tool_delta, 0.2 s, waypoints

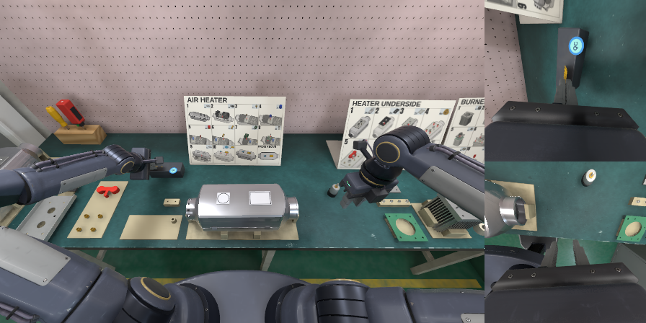R 309 485 269, 0 100 0, 99 0 17, 30. L -359 592 492, 0 82 57, 0 57 -82, 0. Base. Head 0 49. Camera 678, 0 75 66, 100 0 0

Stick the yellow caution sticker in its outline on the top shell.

R501500501500500500500 L499491490480500500501 B500500500 E500500
